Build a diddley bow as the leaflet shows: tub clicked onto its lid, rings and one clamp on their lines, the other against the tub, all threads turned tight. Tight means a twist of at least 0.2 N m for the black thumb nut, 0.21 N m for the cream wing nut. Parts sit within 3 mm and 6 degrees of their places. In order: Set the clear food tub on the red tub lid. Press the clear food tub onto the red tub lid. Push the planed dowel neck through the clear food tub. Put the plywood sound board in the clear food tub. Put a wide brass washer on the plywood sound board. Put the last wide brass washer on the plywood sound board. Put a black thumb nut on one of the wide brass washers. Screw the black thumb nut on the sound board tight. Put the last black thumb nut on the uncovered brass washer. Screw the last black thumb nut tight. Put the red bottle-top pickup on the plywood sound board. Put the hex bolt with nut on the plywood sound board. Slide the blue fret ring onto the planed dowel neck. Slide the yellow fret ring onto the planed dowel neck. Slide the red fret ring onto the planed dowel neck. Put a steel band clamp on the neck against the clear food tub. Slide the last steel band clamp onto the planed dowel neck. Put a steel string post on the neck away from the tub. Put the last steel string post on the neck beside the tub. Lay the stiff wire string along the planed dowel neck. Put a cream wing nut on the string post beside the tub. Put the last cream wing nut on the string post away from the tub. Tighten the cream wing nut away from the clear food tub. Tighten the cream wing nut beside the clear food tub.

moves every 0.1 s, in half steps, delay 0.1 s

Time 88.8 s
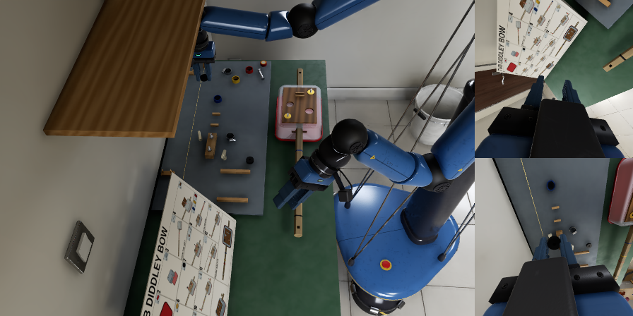C554 R456730504500600500600500492026e536681505 L512716373440576475571565527040e609721396

R500470500e502462500 L502470500e508462501
R500480500e502472500 L502480500e508472501
Re502488500 Le504488501
hold
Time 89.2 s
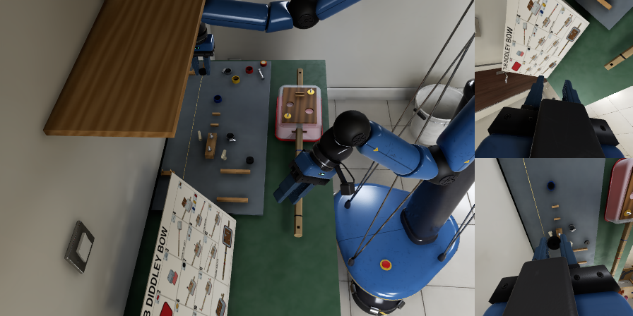C554 R456726504500600500600500492026e536675505 L513711373440576475571565527040e610716396

R500498500
hold
hold
R519504503500478500500 L504506510502502498500
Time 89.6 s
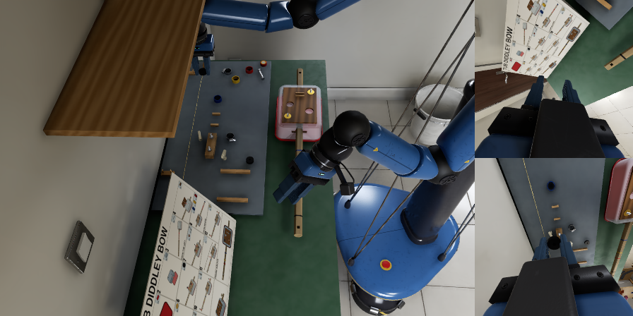C554 R456726504500600500600500492026e536675505 L512711373440576475571565527040e610716396

R539512504500454500500 L505516521503504495500
R554518506500436500500 L509522531503508493500
R562520508500426500500 L510526537505510493500
R564522508500422500500 L511534545507510493500
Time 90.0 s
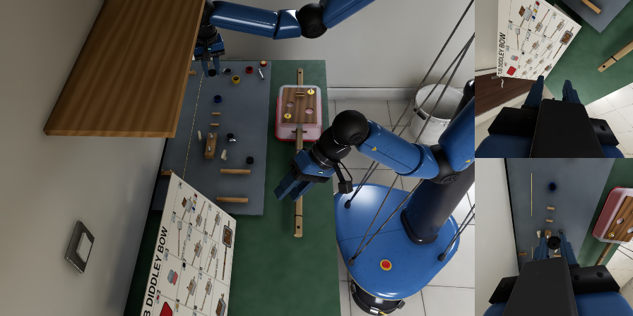C554 R467729505500600500593500537026e545688505 L514716379442579481575561525040e613716397

R564522508500420500500 L514540548507510491500
R564524508500418500500 L514540550506512489500
R564524508500418500500 L512540551506512489500
R564522508502420502500 L512540551508512489500
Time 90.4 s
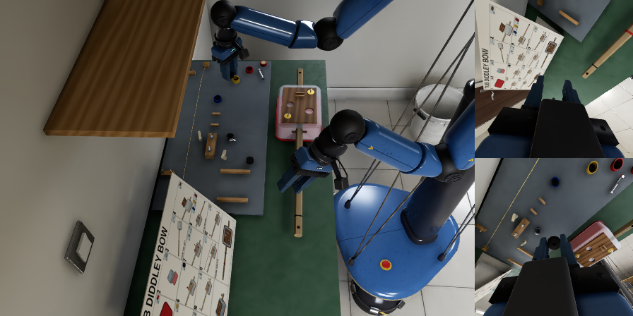C554 R481735507499600499554501584026e558699506 L517725390447584489582554521040e616717398

R564522508503420506500 L514540550509512491500
R562524506503420506500 L514540552507514491500
R564524506503420504500 L514540550506514489503
R564522506504420501500 L514540550508512489500
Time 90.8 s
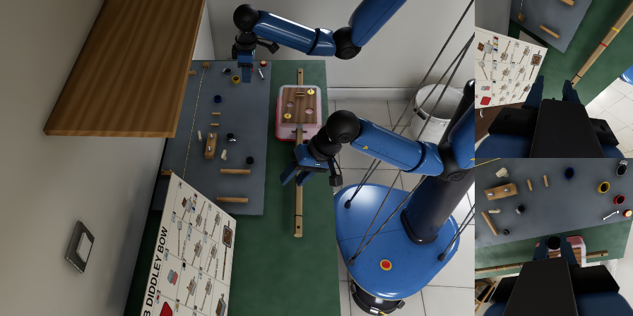C554 R495740509495600500496500600026e573709506 L520734402454589499587546516040e619717399

R564524508504420501500 L514540550509512491500
R564524508504418499500 L514540550507512491500
R564522508504418499500 L514538550506512489500
R564522508504420497500 L514540550508512489500
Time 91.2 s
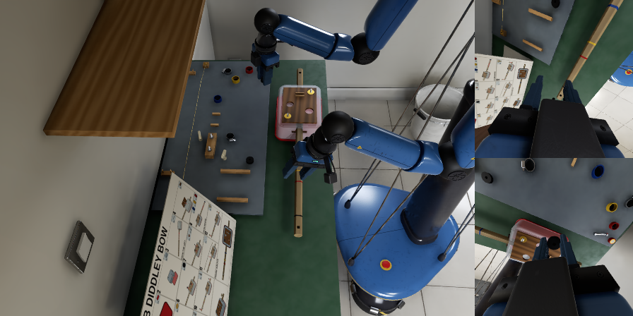C554 R508744510495600500444497583026e584713506 L522743411460591506591539511043e620717400

R564524506504420497500 L514540550508512489500
R566524506503420495500 L514540550507512491500
R566524508503420495500 L514538550507512491500
R564522508503420495500 L516538550508512489500
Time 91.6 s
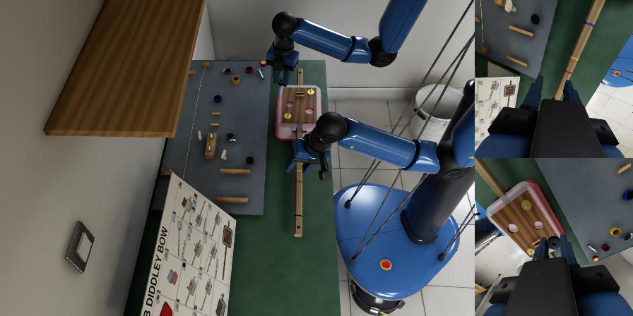C554 R524750512498600500404498529026e601717506 L526753424470594515595530503043e620717401

R564522508501420494500 L514538550508512489500
R566524508501418496500 L514538550507512491500
R564524506500418498500 L514538548507512491500
R564522506500420500500 L513534543507512491500
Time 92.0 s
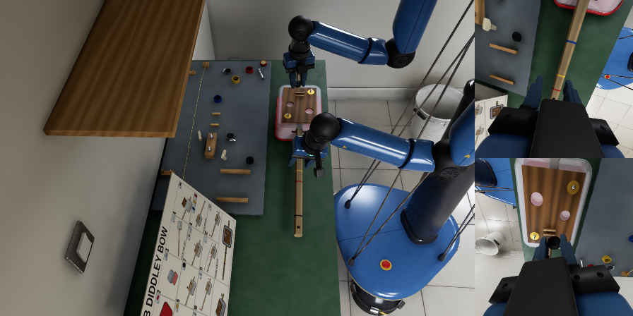C554 R538756514500600500405500467026e615718505 L529762435479595523597522496043e618717402

R564522508500422500500 L512528539507510493500
R556520505500432500500 L509522531505508493500
R541514504500446500500 L508518523503506495500
R523508503500470500500 L504510512502502498500
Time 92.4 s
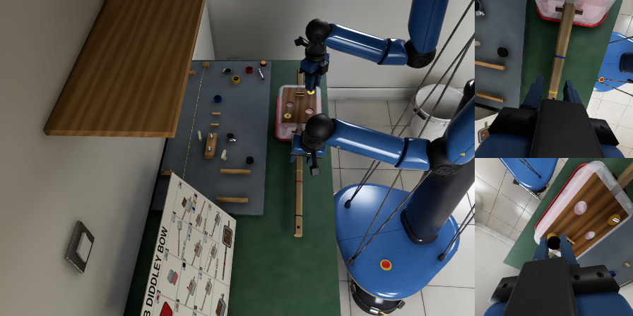C554 R550760515500600500434500425026e628717503 L531767442485595528598518490043e616717403

R508504501500490500500
R500500500
hold
hold
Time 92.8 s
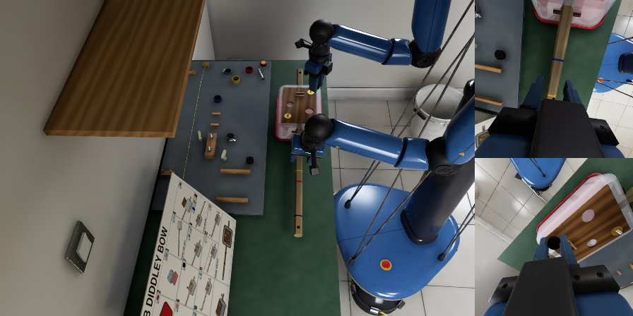C554 R551760515500600500437500422026e629717502 L531768443486595528598517490043e616717403

hold
hold
L502498500
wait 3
L499518506
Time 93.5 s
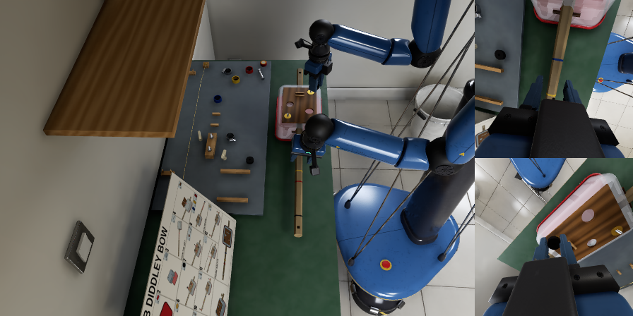C554 R551760515500600500437500422026e629717502 L531767443486595528598517490043e616717403

L498534511
L497530509
L497522507
L497520507
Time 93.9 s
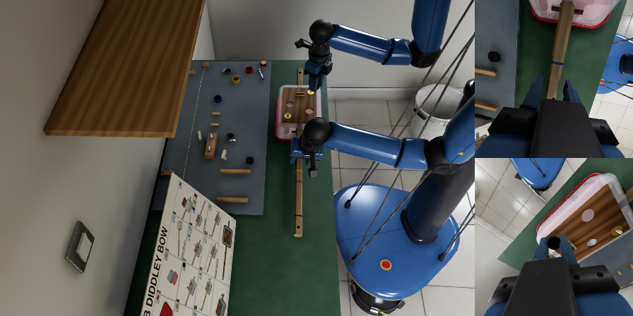C554 R551760515500600500437500422026e629717502 L531773444486595528598517490043e615716403

L497516505
L498508502
hold
hold
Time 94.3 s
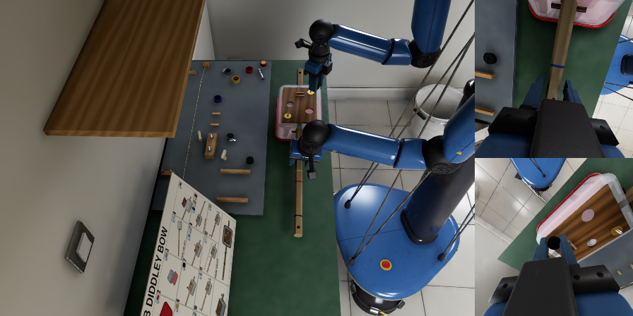C554 R551760515500600500437500422026e629717502 L530776445486595528598517490043e614716404

L500498500500500500469
hold
L500500500
hold
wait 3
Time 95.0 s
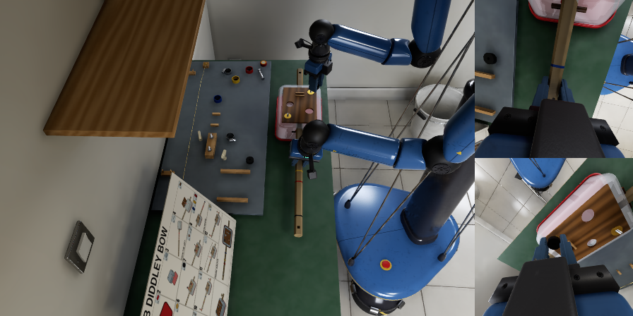C554 R551760515500600500437500422026e629717502 L530776445486595528598517490023e614716404

hold
R495504505
R487506510
R484506513
R486508512
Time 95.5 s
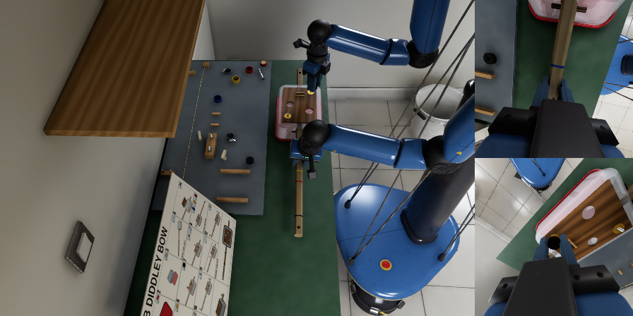C554 R549762517500600500437500422026e626717502 L530776445486595528598517490023e614716404

R493506507
R498506502
R500510500
R500514498
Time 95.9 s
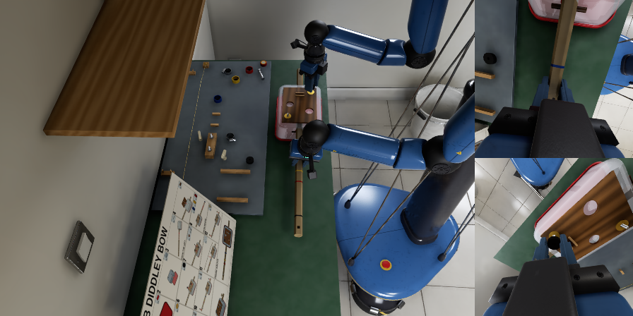C554 R548763518500600500437500422026e625717503 L530776445486595528598517490023e614716404

R500514500
R500514500
hold
hold
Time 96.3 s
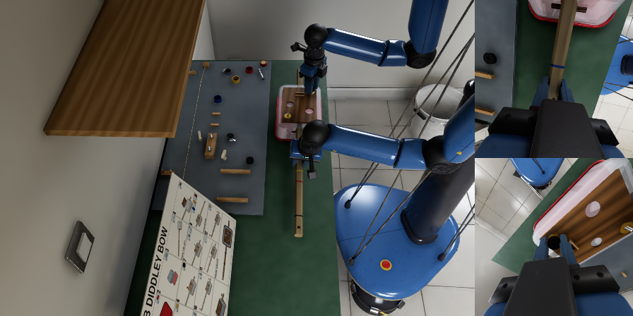C554 R548766518500600500437500422026e626717502 L530776445486595528598517490023e614716404

hold
R500498500500546500500
R500498500500592500500
R500500500500606500500
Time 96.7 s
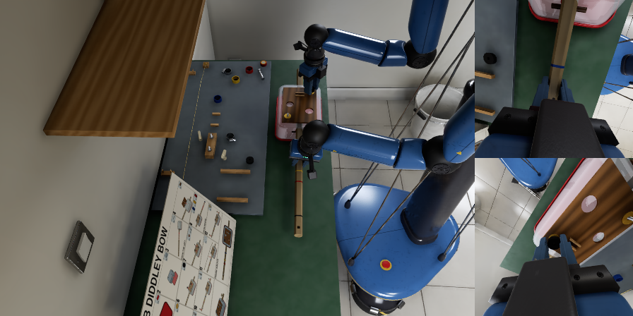C554 R548766518500600500415500448026e626717502 L530776445486595528598517490023e614716404

R502500502500608500500
R502498502500608500500
R500498500500610500500
R500500500500610500500
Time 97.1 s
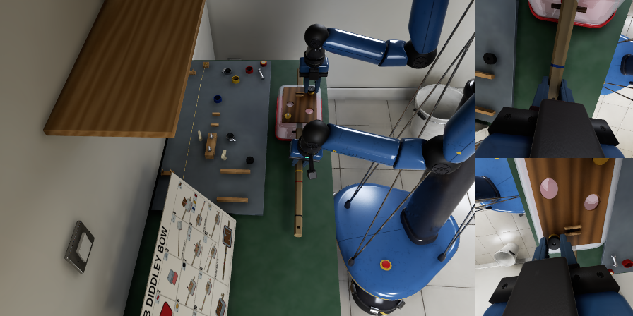C554 R548766518500600500404500528026e626717502 L530776445486595528598517490023e614716404

R500500500500608500500
R502500500500608500500
R502500500500610500500
R502500500500610500500
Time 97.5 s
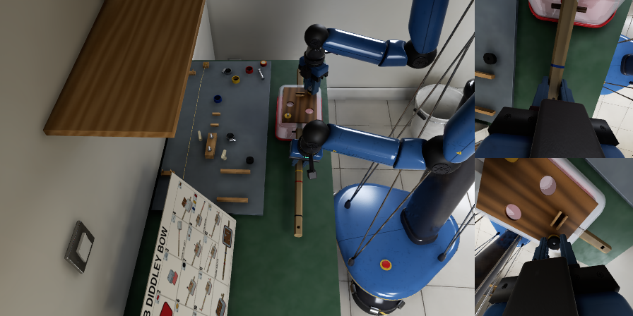C554 R548766518500600500456500590026e626717502 L530776445486595528598517490023e614716404

R500500500500608500500
R500500500500608500500
R500500500500608500500
R500500500500610500500
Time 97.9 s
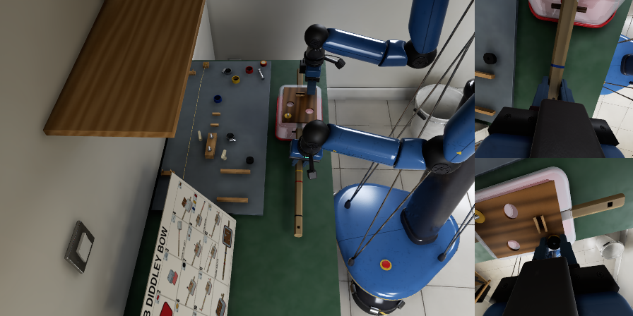C554 R548766518500600500527500596026e626717502 L530776445486595528598517490023e614716404

R500500498500610500500
R500500498500608500500
R500500498500608500500
R500500500500610500500
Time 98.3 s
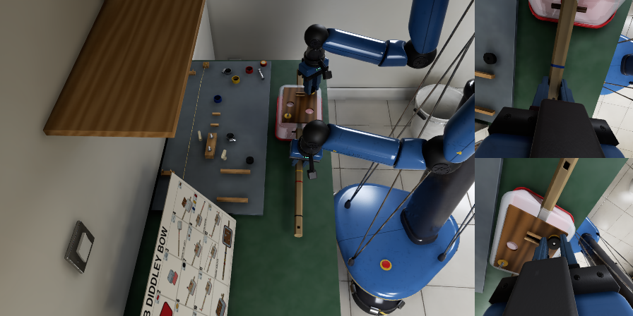C554 R548766518500600500593500536026e626717502 L530776445486595528598517490023e614716404

R500500500500610500500
R500500500500608500500
R500500498500608502500
R500500498500610502500
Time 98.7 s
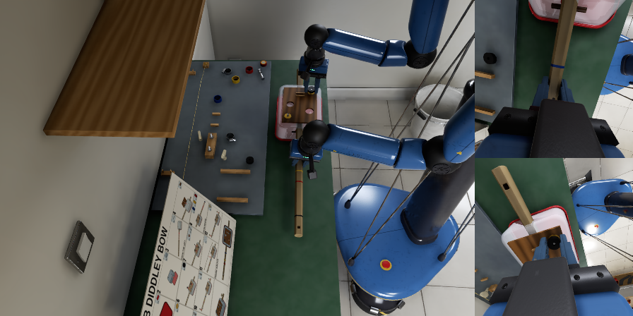C554 R548766518500600500589500455026e626717502 L530776445486595528598517490023e614716404

R498500500500610500500
R498500500500610500500
R500500500500602500500
R500500500500562500500
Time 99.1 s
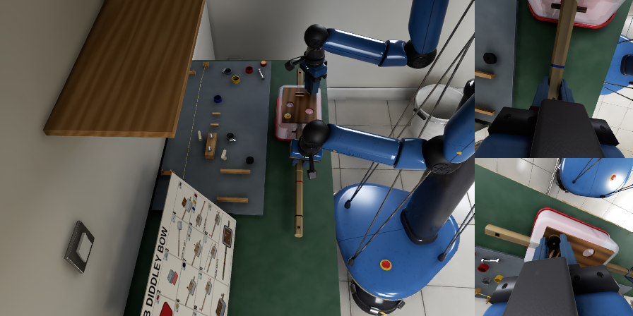C554 R548766518500600500537500407026e626717502 L530776445486595528598517490023e614716404

R500500500500522500500
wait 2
R500500500500500500510
R500500500500500500509
hold
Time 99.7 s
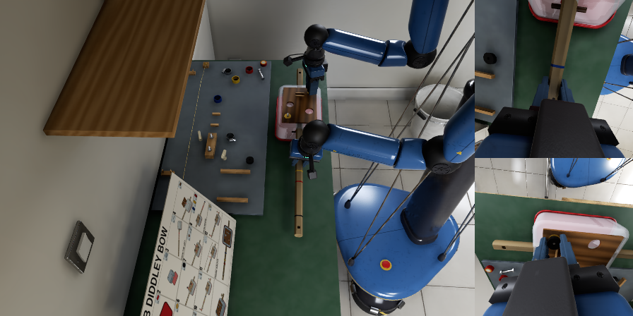C554 R548766518500600500519500402026e626717502 L530776445486595528598517490023e614716404

hold
hold
hold
R500498500500492500500
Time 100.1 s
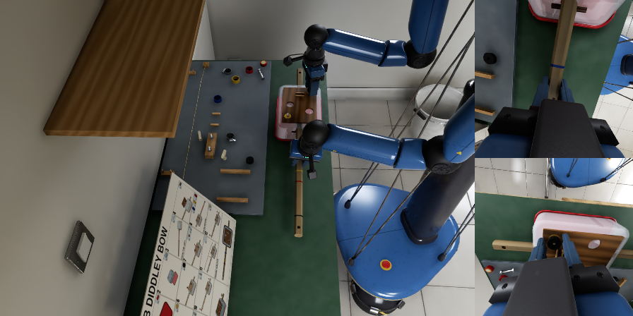C554 R548766518500600500519500402035e626717502 L530776445486595528598517490023e614716404

R500498500500452500500
R500500500500408500500
R500500500500390500500
R500500500500386500500
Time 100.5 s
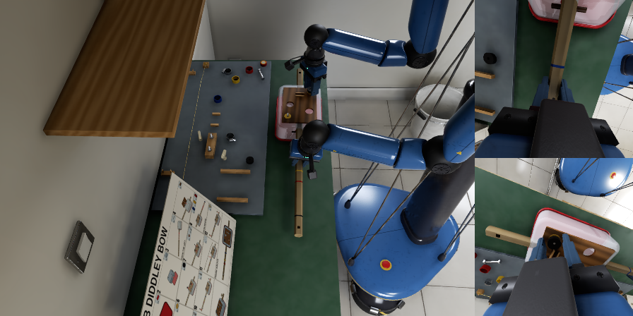C554 R548766518500600500561500421035e626717502 L530776445486595528598517490023e614716404

R500500500500386500500
R500500500500386500500
R500498500500386500500
R500498500500386500500
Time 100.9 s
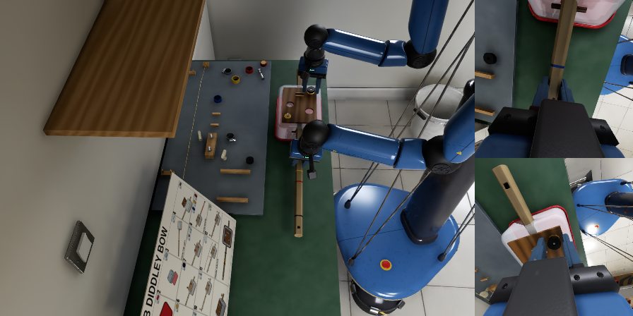C554 R548766518500600500600500496035e626717502 L530776445486595528598517490023e614716404

R500500500498386500500
R500500500500386500500
R500500500500386500500
R502500500500386500500
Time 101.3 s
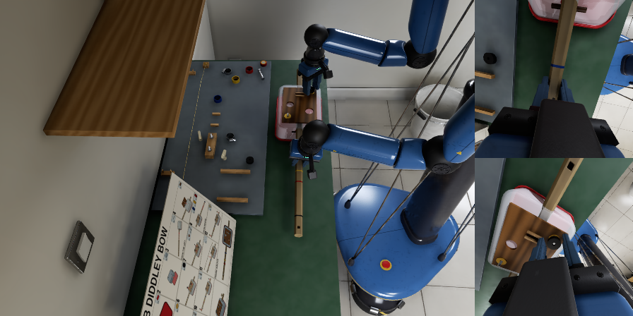C554 R548766518500600500567500574035e626717502 L530776445486595528598517490023e614716404

R500500500500386500500
R500498500500386500500
R500498500500386500500
R500500500500386500500
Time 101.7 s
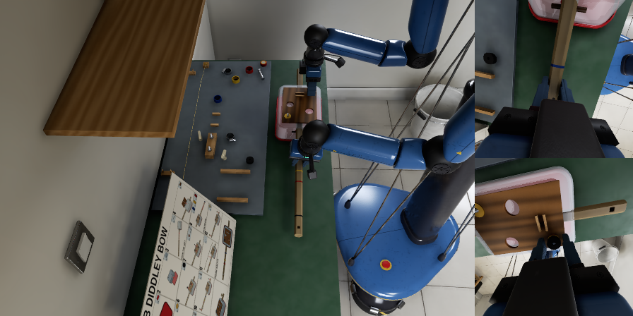C554 R548766518500600500486500599035e626717502 L530776445486595528598517490023e614716404

R500500500500386500500
R500500500500384500500
R500500500500386500500
R500500500500386500500
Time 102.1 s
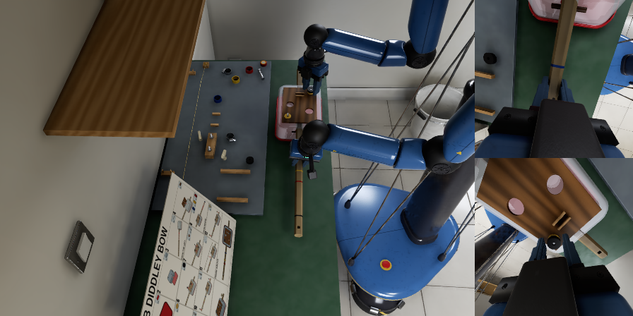C554 R548766518500600500415501553035e625717502 L530776445486595528598517490023e614716404

R500498500500386500500
R502498500500386502500
R500500500500386502500
R500500500500394500485
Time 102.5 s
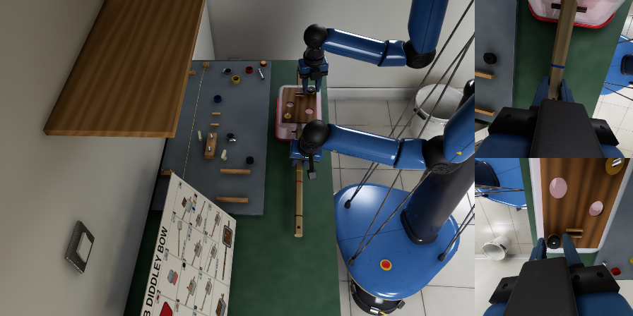C554 R548766518500600500405500469035e626717502 L530776445486595528598517490023e614716404

R500500500500434500500
R500500500500478500500
hold
hold
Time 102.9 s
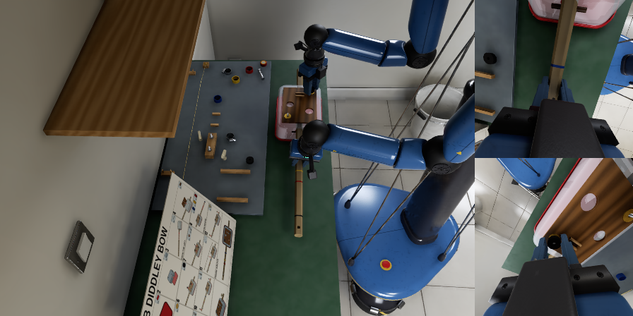C554 R548766518500600500425500434025e626717502 L530776445486595528598517490023e614716404

hold
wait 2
R502498500500544500500
R502498500500590500500
R500498500500604500500
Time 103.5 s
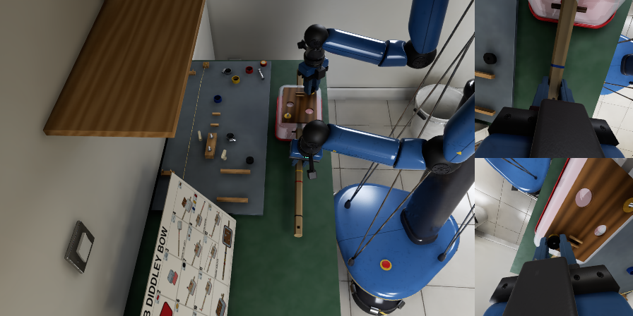C554 R548766518500600500407500463025e626717502 L530776445486595528598517490023e614716404

R500498500500604500500
R500498500500606500500
R500498500500606500500
R500498500500606500500
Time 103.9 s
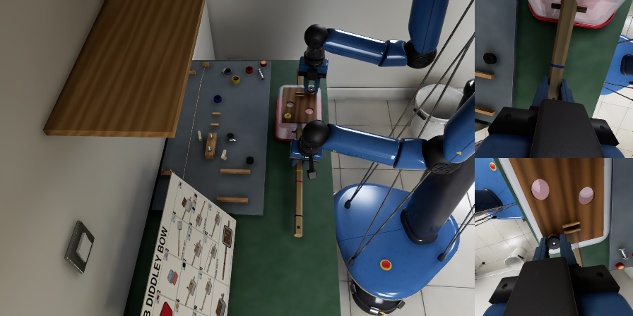C554 R548766518500600500409500541025e626717502 L530776445486595528598517490023e614716404

R500498500500606500500
R500498500500606500500
R502500500500604500500
R502500500500604500500
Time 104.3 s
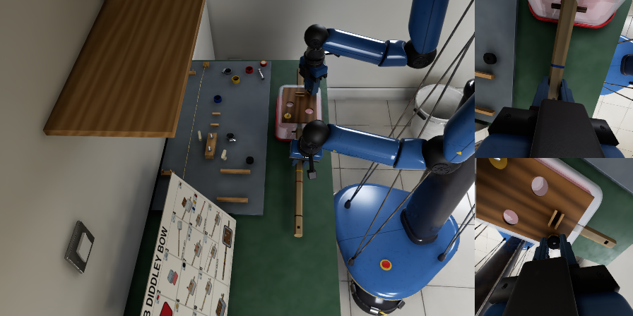C554 R548766518500600500466500594025e626717502 L530776445486595528598517490023e614716404

R500498500500606500500
R500498500500606500500
R500498500500606500500
R500498500500606500500
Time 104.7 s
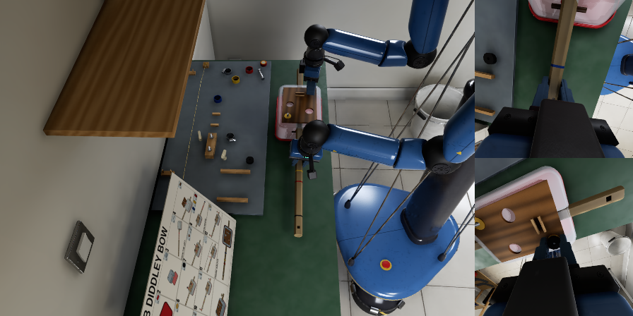C554 R548767518500600500545500589025e626717502 L530776445486595528598517490023e614716404

R500498500500606500500
R500500500500606500500
R500500500500604500500
R500498500500604500500
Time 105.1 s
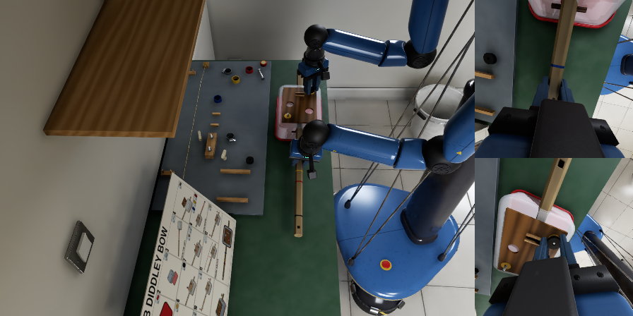C554 R548767518500600500595500530025e626717502 L530776445486595528598517490023e614716404

R502498500500606500500
R502498500500606500500
R500500500500606500500
R500500500500606500500
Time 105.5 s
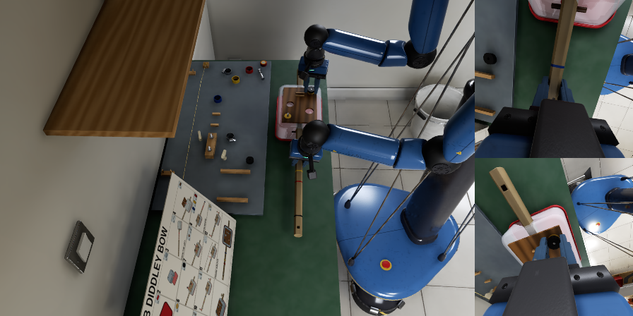C554 R548767518500600500587500452025e626717502 L530776445486595528598517490023e614716404

R500498500500606500500
R500498500500604500500
R500500500500598500500
R500500500500560500500
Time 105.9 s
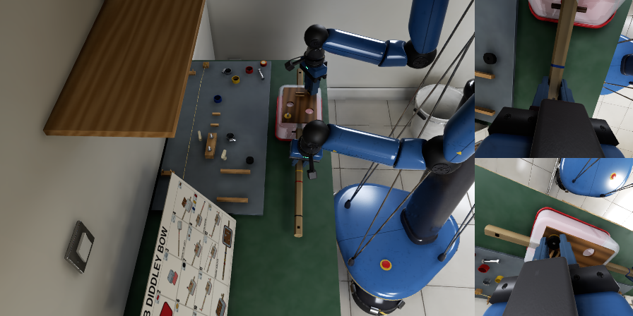C554 R548767518500600500528500404025e626717502 L530776445486595528598517490023e614716404

R500498500500522500500
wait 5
R502498500
hold
hold
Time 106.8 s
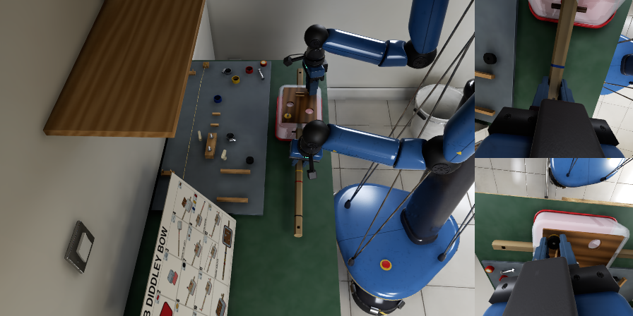C554 R548767518500600500518500402025e626717502 L530776445486595528598517490023e614716404

hold
R500498500500500500510
hold
hold
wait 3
